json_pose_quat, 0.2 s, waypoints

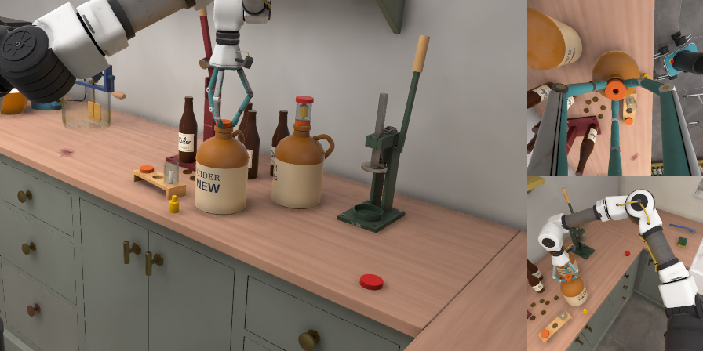R 552 -357 234, 1 0 -100, -50 87 0, 34, tips 0 -23 198, 22 11 198, -20 12 197. Camera -819 -858 598, 91 26 -33, 29 -95 7
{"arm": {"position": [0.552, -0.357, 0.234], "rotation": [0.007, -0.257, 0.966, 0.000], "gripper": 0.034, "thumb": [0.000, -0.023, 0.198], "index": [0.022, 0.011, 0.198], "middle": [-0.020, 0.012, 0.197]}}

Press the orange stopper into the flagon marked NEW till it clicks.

{"arm": {"position": [0.551, -0.359, 0.228], "rotation": [0.001, -0.257, 0.966, -0.001], "gripper": 0.019, "thumb": [0.000, 0.007, 0.187], "index": [-0.016, -0.009, 0.181], "middle": [0.017, -0.009, 0.181]}}
